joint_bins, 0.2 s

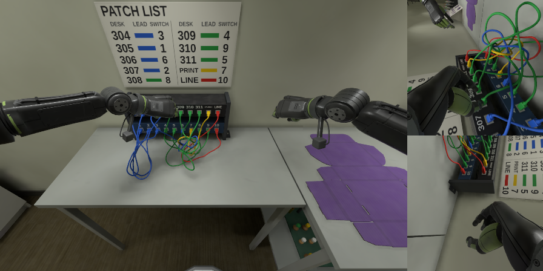R joints 89 67 -83 104 70 -43 -33, 590 -310 1010, 63 -33 -70, 45 89 -1, 15, tips 15 26 124, 15 68 125, 6 44 74, -10 40 66, -21 39 59. L joints 106 46 -111 94 101 -21 -64, 625 138 1002, 76 -1 -65, 1 100 0, 10, tips 15 -29 125, 16 -64 125, 6 -44 75, -10 -40 66, -22 -39 59. Torso joints 373. Base. Head 0 42. Camera 106 -1 1349, 75 0 -67, 0 -100 0

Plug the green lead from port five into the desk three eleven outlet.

128 128 128 128 128 128 128 40 128 128 128 128 128 128 128 128 128 128 128 128 128 128 128 127 128 129 127 129 128 127 26 128 128 128 128 128 128 128 128 128 128 128 128 128 128 128 128 128 128 128 128 128
